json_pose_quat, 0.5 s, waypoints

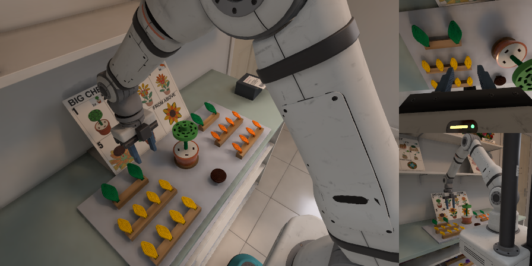R 578 19 169, -15 -1 -99, 2 -100 1, 49. Base. Camera 218 222 644, 43 -55 -71, -78 -63 2
{"arm": {"position": [0.578, 0.019, 0.169], "rotation": [0.004, 0.997, 0.010, -0.075], "gripper": 0.049}, "base": [0.000, 0.000, 0.000]}

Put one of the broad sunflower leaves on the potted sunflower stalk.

{"arm": {"position": [0.638, 0.046, 0.092], "rotation": [0.004, 0.996, 0.013, -0.092]}}
